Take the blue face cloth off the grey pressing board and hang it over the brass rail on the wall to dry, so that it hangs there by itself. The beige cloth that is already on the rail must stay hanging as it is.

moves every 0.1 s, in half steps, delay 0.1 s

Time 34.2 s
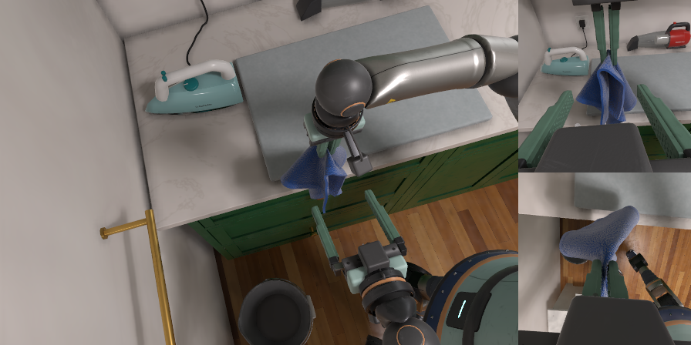C569 R512660321498600509596500527007e578623336 L516654298474534590596499529080e509622178

hold
hold
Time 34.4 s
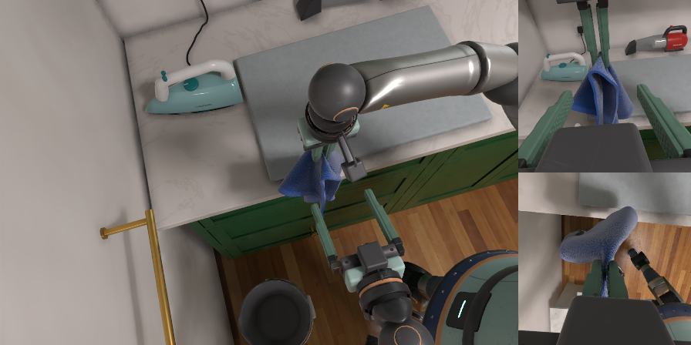C569 R510659320498600509596500527007e576623333 L516655298474531591596500527080e508624178

R500500500
hold
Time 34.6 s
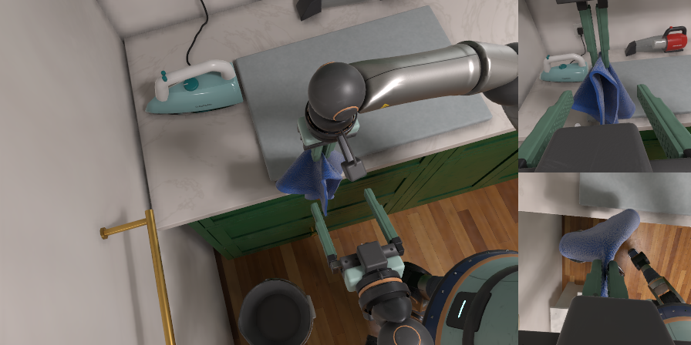C569 R510659320498600509596500527007e576623334 L516655298474531592596500527080e508624178

hold
L498504511
